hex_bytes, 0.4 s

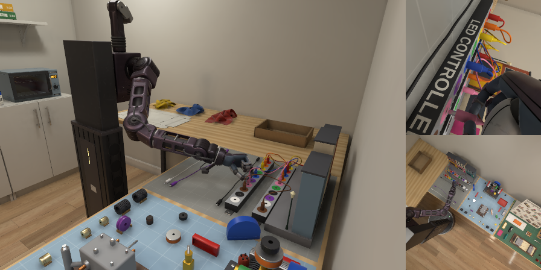R 180 434 753, 59 44 -68, 78 -9 62, 2, tips 15 28 91, 17 47 92, 5 37 53, -8 36 47, -18 35 43. Base. Camera 490, 1 35 94, 100 -3 0

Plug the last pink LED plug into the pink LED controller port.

82E7F981F800800800FFF8158067FC800800800800800800800800800800800800800800800
